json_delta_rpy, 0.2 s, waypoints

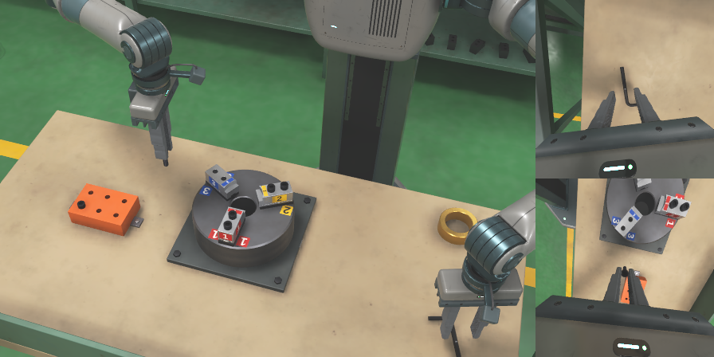R 531 -314 180, 0 -1 -100, 100 7 0, 16. L 679 315 45, 0 0 -100, 32 -95 0, 44. Base. Camera 1361 171 1137, -63 -20 -75, -30 95 -1

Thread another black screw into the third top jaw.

{"right": {"position": {"x": -19.0, "y": 69.8, "z": 9.6}, "rotation": {"roll": 0.4, "pitch": 0.2, "yaw": 0.0}, "grip": 0.00}, "left": {"position": {"x": 0.0, "y": 0.0, "z": 0.1}, "rotation": {"roll": -0.1, "pitch": 0.0, "yaw": 0.0}}, "base": {"forward": -0.1, "left": 0.1, "turn_left": 0.0}}
